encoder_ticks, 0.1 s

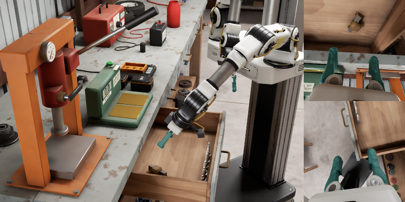R joints -79 19 -24 139 -13 -6 27, 286 115 226, 35 35 -87, 71 -71 0, 58. L joints 26 69 25 61 9 38 -83, 649 225 166, 36 -38 -85, 82 57 10, 72. Torso joints 694. Camera 1320 1232 964, -46 -75 -47, -85 53 -1
1152,2267,1774,3624,1895,1984,2351,58,2347,2835,2330,2743,2153,2482,1099,72,694

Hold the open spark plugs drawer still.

1153,2257,1775,3625,1906,1991,2337,58,2349,2827,2331,2749,2152,2484,1102,72,669
